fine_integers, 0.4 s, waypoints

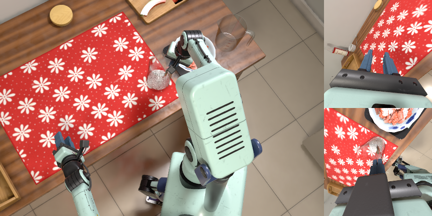R 99 -483 209, 19 -3 -98, -97 14 -19, 2. L 431 -113 190, 49 -69 -53, -70 6 -71, 32. Camera 128 215 1658, -1 -33 -94, -98 -19 8
9923,-48336,20911,-19723,22728,-2157,200,43059,-11269,19009,-15178,22698,-15070,3240

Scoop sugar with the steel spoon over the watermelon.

12204,-48642,15604,-20371,23458,-621,23,43070,-11271,19000,-15182,22700,-15072,3240
